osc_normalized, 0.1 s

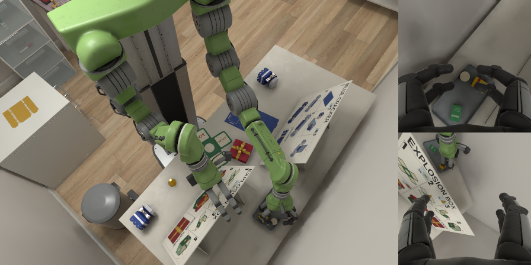R 570 -140 369, 58 7 -82, 81 -17 56, 126, tips 18 -74 147, 18 74 147, -18 74 147, -18 -74 147. L 718 7 71, 41 -31 -86, -62 -79 0, 37, tips 18 27 130, 18 -26 131, -18 -26 131, -18 26 131. Base. Camera 715 -243 1183, -40 19 -90, 59 81 -9

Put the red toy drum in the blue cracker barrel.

[0.000, 0.000, 0.000, 0.000, 0.000, 0.000, -1.00, 0.000, 0.000, 0.000, 0.000, 0.000, 0.000, 0.000, 0.000, 0.000, 0.000, 0.000, 0.000, 0.016, -0.009, -0.050, 0.000, 0.000, 0.000, 0.41, 0.000, 0.000, 0.000, 0.000, 0.000, 0.000, 0.000, 0.000, 0.000, 0.000, 0.000, 0.000, 0.000, 0.000, 0.000]
